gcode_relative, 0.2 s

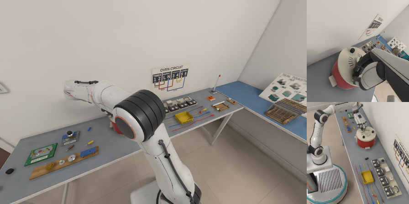R 610 185 177, 0 1 -100, 35 -94 0, 17, tips 21 47 176, 34 85 178, 8 85 178, -15 60 80, -31 59 73. Camera 22 125 682, 73 -30 -61, -38 -92 0

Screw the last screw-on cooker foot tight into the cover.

G91 G1 X-0.1 Y0.4 Z0.0 A-0.2 B-0.3 C-8.3 S2.2
M100 (thumb) 0.3 -3.9 1.8
M100 (index) 0.4 1.2 1.3
M100 (middle) 0.2 1.5 1.1
